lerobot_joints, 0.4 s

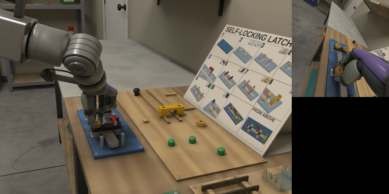R joints -48 75 107 39 -72 -91, 354 501 46, 0 0 -100, -60 80 0, 18, tips 15 30 122, 24 63 123, 6 64 123, -8 30 76, -18 32 67. Torso joints 705. Base. Camera 919 89 376, -64 68 -35, 72 69 3
{"j1.pos": -47.6, "j2.pos": 75.0, "j3.pos": 106.7, "j4.pos": 38.8, "j5.pos": -71.5, "j6.pos": -90.7, "grip.pos": 20, "thumb_x.pos": 15.4, "thumb_y.pos": 30.4, "thumb_z.pos": 121.8, "index_x.pos": 23.9, "index_y.pos": 63.1, "index_z.pos": 122.9, "middle_x.pos": 5.9, "middle_y.pos": 64.5, "middle_z.pos": 122.8, "ring_x.pos": -8.4, "ring_y.pos": 30.5, "ring_z.pos": 75.6, "little_x.pos": -17.5, "little_y.pos": 31.6, "little_z.pos": 67.4, "t1.pos": 704.7, "forward.pos": 0.0, "left.pos": 0.0, "turn_left.pos": 0.0}

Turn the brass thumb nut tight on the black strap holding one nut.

{"j1.pos": -47.8, "j2.pos": 74.7, "j3.pos": 96.7, "j4.pos": 38.7, "j5.pos": -67.7, "j6.pos": -85.8, "grip.pos": 3, "thumb_x.pos": 18.3, "thumb_y.pos": 58.7, "thumb_z.pos": 109.1, "index_x.pos": 21.0, "index_y.pos": 46.9, "index_z.pos": 118.4, "middle_x.pos": 5.4, "middle_y.pos": 49.0, "middle_z.pos": 116.3, "ring_x.pos": -8.2, "ring_y.pos": 29.0, "ring_z.pos": 69.9, "little_x.pos": -16.0, "little_y.pos": 30.1, "little_z.pos": 61.6, "t1.pos": 704.7, "forward.pos": 0.1, "left.pos": 0.0, "turn_left.pos": 0.0}
